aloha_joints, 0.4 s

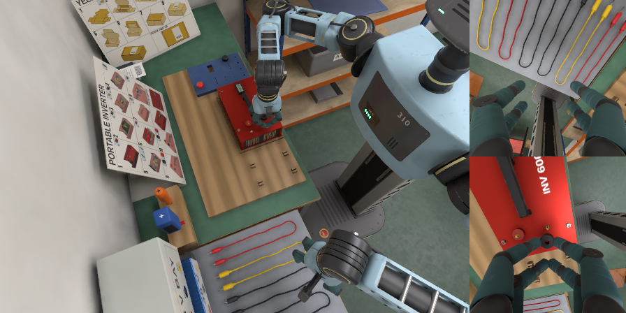R joints 62 65 -57 135 -94 104 81, 348 -216 124, 0 -1 -100, -97 26 0, 16, tips 18 -17 131, 19 15 131, -19 7 128, -19 -5 128. L joints 110 63 -99 116 -78 94 -12, 419 242 183, 0 0 -100, 43 -90 0, 66, tips 18 41 131, 19 -41 131, -19 -41 131, -19 41 131. Torso joints 681. Base. Camera 578 235 896, -10 -43 -90, -93 36 -6
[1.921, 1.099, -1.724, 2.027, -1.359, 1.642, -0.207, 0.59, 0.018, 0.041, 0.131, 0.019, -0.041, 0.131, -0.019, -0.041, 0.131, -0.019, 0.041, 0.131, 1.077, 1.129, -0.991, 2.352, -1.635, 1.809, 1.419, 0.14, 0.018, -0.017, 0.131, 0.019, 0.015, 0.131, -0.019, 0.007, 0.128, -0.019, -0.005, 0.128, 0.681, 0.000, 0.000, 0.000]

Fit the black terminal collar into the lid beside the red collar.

[1.921, 1.099, -1.724, 2.027, -1.359, 1.641, -0.208, 0.59, 0.018, 0.042, 0.131, 0.019, -0.041, 0.131, -0.019, -0.041, 0.131, -0.019, 0.041, 0.131, 1.068, 1.133, -0.995, 2.352, -1.643, 1.798, 1.414, 0.01, 0.018, -0.006, 0.127, 0.019, -0.001, 0.124, -0.019, 0.001, 0.125, -0.019, 0.001, 0.125, 0.681, 0.000, 0.000, 0.000]
